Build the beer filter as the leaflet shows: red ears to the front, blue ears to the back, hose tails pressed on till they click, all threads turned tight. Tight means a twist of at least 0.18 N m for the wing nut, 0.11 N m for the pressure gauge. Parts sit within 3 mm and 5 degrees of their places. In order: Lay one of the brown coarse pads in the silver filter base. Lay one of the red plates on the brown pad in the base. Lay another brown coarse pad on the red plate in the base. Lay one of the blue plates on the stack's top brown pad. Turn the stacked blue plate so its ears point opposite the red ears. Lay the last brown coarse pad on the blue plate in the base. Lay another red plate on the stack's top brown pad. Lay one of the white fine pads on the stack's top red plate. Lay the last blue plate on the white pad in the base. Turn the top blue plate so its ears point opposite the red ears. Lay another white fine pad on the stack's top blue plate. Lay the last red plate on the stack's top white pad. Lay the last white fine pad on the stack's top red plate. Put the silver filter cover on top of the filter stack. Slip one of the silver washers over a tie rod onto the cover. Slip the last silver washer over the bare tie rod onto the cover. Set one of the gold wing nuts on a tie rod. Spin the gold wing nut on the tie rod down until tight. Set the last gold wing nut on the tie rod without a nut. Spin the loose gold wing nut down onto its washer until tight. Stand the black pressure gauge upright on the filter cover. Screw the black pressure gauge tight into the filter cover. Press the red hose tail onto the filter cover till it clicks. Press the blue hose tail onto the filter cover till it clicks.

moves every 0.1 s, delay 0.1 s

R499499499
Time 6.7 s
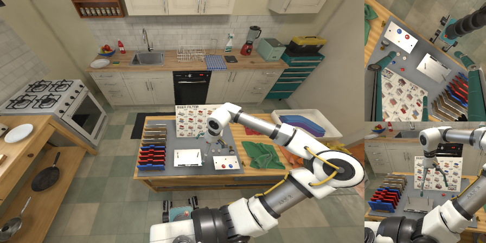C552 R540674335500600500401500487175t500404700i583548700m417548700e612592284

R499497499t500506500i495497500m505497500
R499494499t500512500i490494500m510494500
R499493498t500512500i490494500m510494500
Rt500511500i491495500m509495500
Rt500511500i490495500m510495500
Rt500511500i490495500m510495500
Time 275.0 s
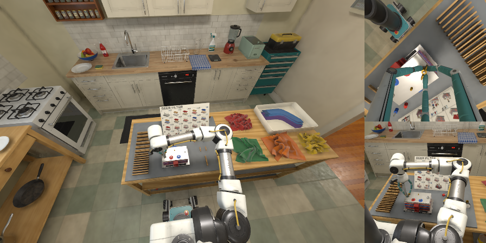C552 R467715343504600501455501589016t500484699i510506699m486508699e556644342

Rt500487500i514508501m489506501
hold
hold
Rm499501500
R500498498
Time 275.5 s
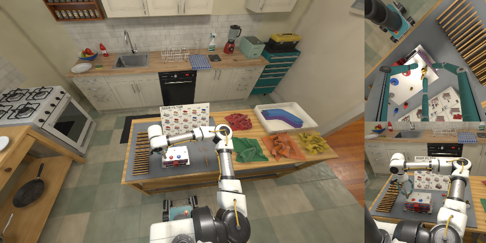C552 R467715343504600501455501589045t500471699i525514700m475515700e556644342

R502494498502500502500
R504488498504500504500
R504481498505500506500
R502476502506500506500
R494480521
R487488540503500503500
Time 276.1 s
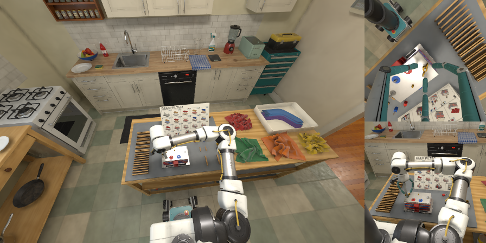C552 R468709344498600506455493589045t500471699i525514700m475515700e561642342

R487501539e492503501
R491510527
R496512511
R499509501501499500500
R503505498500495500500
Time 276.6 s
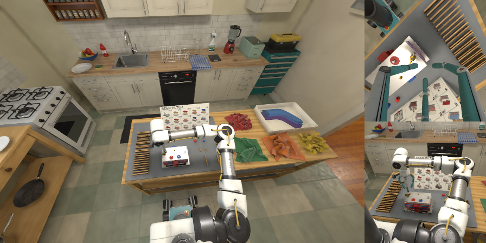C552 R464711355496600508455491589045t500471699i525514700m475515700e558644342

R508502495500491500500
R512500489500486500500
R512499482500483500500
R506499475500481500500
R498500471500480499500
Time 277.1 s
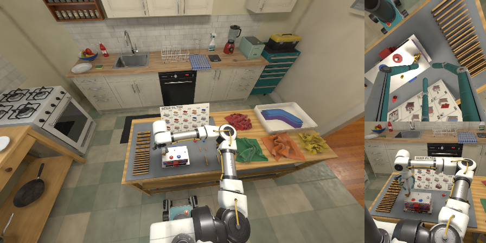C552 R468712352495600507442491581044t500473699i525514700m475515700e563646342

R487500471500479500500t500496501
R478499476500479500500
R471499485500479500500t500496501
R469499494500479500500t500498500
R472500505500480500500
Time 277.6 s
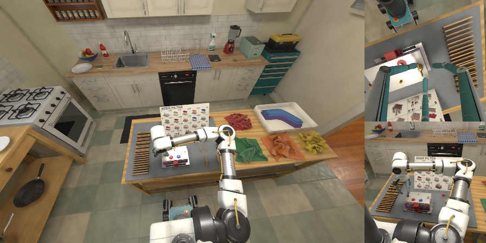C552 R462712344493600505422491562047t500468700i525514700m475515700e557646343

R478500513500480500500t500502500
R488500519500480500500t500504499
R498499521501480500500t500505499e503501500
R510499517501479500500t500506499
R518499511501479500500
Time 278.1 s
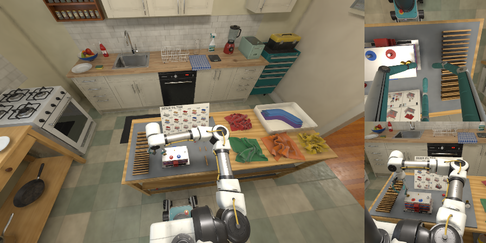C552 R456712349492600503408492539046t500469699i525514700m475515700e554647343

R524499501500479500500t500502500
R525500490500479500500
R520500479500479500500
R514500472500479500500t500496501
R503499468500480500500
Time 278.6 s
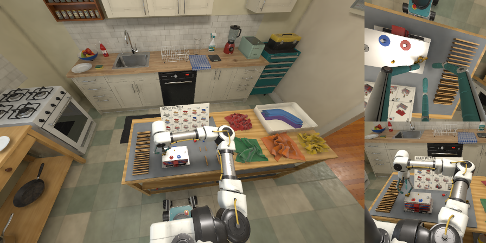C552 R464712347491600501401491512042t500475699i525514700m475515700e563648342

R493499468500480500500t500495501
R483499472500480499500t500496500
R476500479500479499500
R473500491500479500500
R475500502500479500500
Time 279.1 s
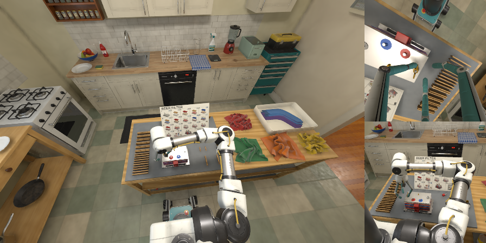C552 R461712337492600499402492484048t500467700i525514700m475515700e556649343

R481499511500480500500t500504499
R490499517500480500500t500505499
R501499520500480500500e503501500
R512500519500479500500t500503500
R521500513500479500500
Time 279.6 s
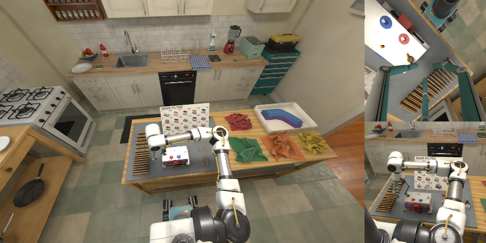C552 R456713342492600496409491458044t500472699i525514700m475515700e554650343

R527500504501479500500t500499501
R528499493501479500500t500496501
R526499483501479500500t500495501
R518499474500479500500t500495501
R510499469500480500500
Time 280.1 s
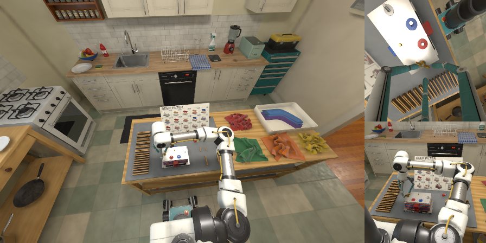C552 R466713342493600495425491435044t500472699i525514700m475515700e563651342

R499500469500480500500t500498500
R490500473500480499500
R481500481500479499500t500502499
R477500491499479499500t500504499
R478499502499479500500t500505499
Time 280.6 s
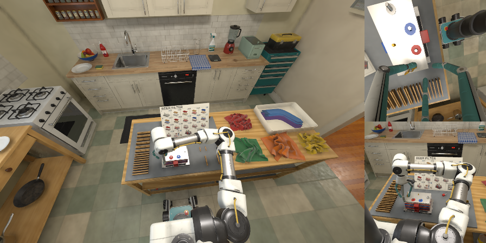C552 R465713332495600493445492417048t500466700i525514700m475515700e557652343

R482499512500480500500t500505499e483500501
R491499519500480500500t500504500e492499500
R501500523501479500500
R512500522500479500500
R522500518500479500500t500497501
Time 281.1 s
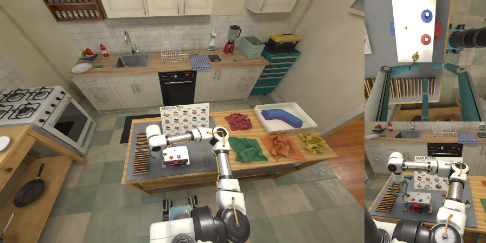C552 R461713338498600492470491405042t500475699i525514700m475515700e554652343

R528500509500480500500
R531499500501480500500t500495501
R529499488501480500500t500495500
R523499480500479500500
R513499474500479500500
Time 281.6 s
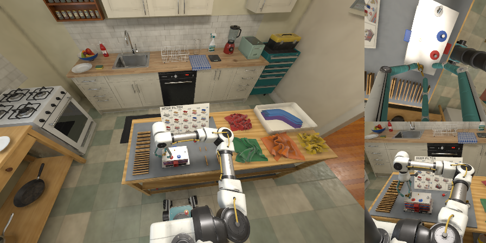C552 R471714340499600492497492400047t500468700i525514700m475515700e563654343

R503499473500479500500
R492500476500479500500t500503500
R484500482500479499500
R479500493500480499500t500505500
R477500503500480499500t500504499
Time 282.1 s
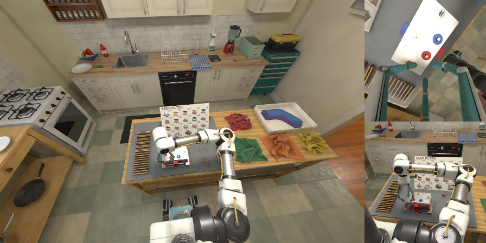C552 R471714332502600492525492404047t500468700i525514700m475515700e559654343

R482499514500480500500t500503499
R489499521500480500500e491499501
R498499522500482500500t500498500e500494500
R503499518500486500500t500496501e505492500
R504499512500491500500t500495501e507494500
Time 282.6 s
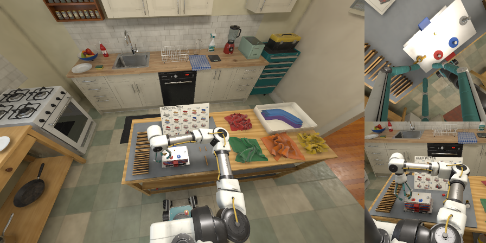C552 R467714337505600492549491413042t500475698i525514700m475515700e554653343

Rt500494502e506497500
Rt500494501
Rt500494501
R500499500501500500500t500494501
hold
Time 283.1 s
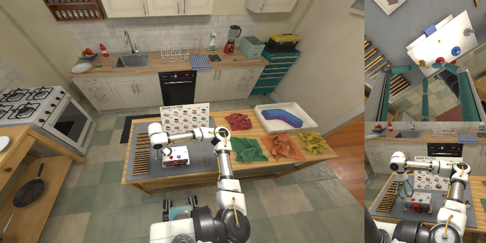C552 R468713339505600492555491417045t500471699i525514700m475515700e556651343

hold
hold
R499500500501497501500t500502500i497498500m503498500
R499501500502492502500t500506500i495497500m505497500
R499502501504487503500t500506500
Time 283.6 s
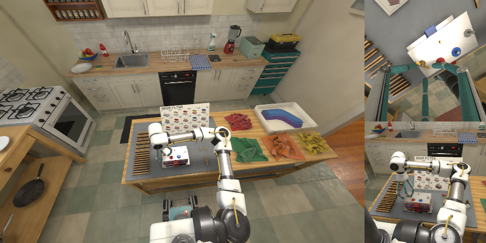C552 R468713339504600493557492418041t500471700i522513700m477513700e556651343

R499502501505485504500t500507500i496498500m504497500
R498502502505493503500t500505499i495497499m505497499
R497502502504505503500t500514495i483490494m517490494
R495501502503525502500t500502500i500501500m501500500
R495501501502541501500t500498501i504502501
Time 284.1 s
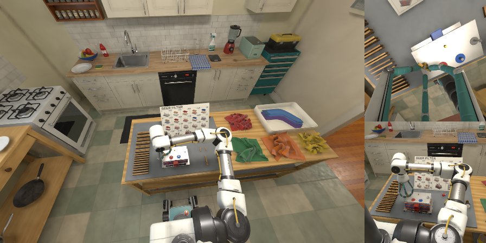C552 R467714341500600499560499420016t500484697i514508698m490505696e558653343

R494500501501553500500t500494503i505504502m491505503e498496500
R495500503500558500500t500495502i502502501e498495500
R496499504500559500500t500496501e499495500
R497499504500559500500t500496500e499496500
R498499504500560500500i499501500e500494499
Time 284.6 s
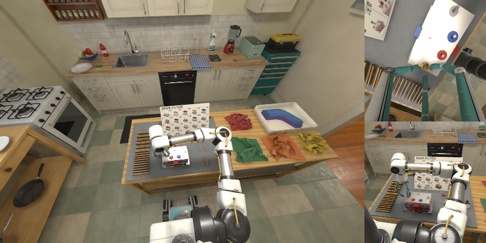C552 R465714342500600500492500400031t500479700i521511700m482510699e557651343

R499499505500561500500
R501499505500561500500i498501500
R502500504500561500500i497501499
R503500504500561500500t500498501
R503499503500562500500i496501499
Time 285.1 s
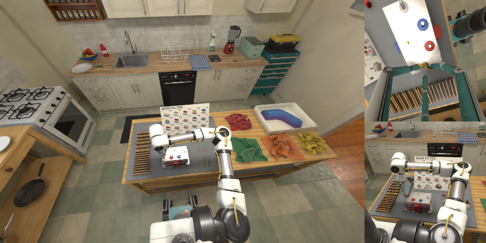C552 R466716345500600500422500437031t500478699i521511700m482510699e557651343

R504499502500562500500t500498501e503496500
R504499502499562500500i495500499e505495500
R504500501499560500500e506493499
R504499500499559500500t500498500i494500499
R504499498500553500500i493500499
